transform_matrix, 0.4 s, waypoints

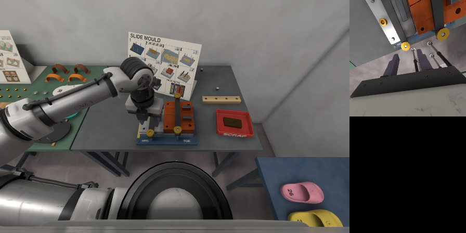R 536 97 158, 1 1 -100, -17 -99 -1, 47. Base. Head 0 54. Camera 243 0 604, 58 0 -81, 0 -100 0
matrix: 0.985 -0.170 0.010 0.536 -0.170 -0.985 0.009 0.097 0.008 -0.010 -1.000 0.158; gripper: 0.047
base: 0.000 0.000 0.000
head: 0.001 0.949

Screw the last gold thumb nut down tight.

matrix: 0.973 0.229 0.008 0.542 0.229 -0.973 0.006 0.036 0.009 -0.004 -1.000 0.226; gripper: 0.110
head: -0.001 0.948
